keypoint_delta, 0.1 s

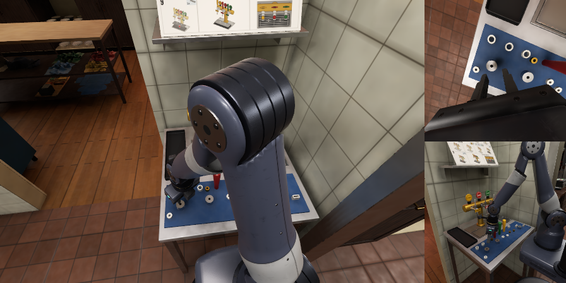R -107 653 330, -12 98 12, 71 0 70, 33. Base. Head -8 47. Camera 756, 0 74 68, 100 0 0

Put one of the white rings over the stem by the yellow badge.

R469524474500501494494501500 B500500500
